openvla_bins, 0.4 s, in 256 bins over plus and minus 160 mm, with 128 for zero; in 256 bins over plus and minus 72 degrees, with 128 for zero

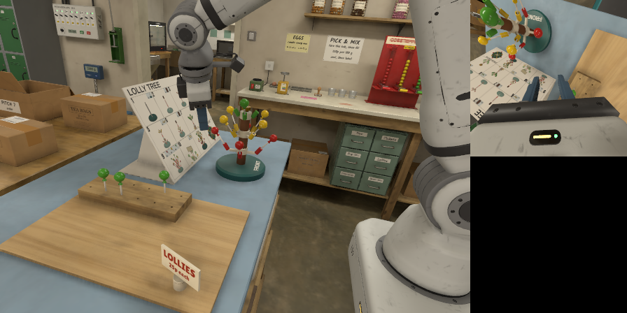R -79 -92 655, 1 66 75, 14 74 -65, 37. Base. Camera 421, 8 -90 -42

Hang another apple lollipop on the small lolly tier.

81 180 118 123 131 141 86 128 128 128
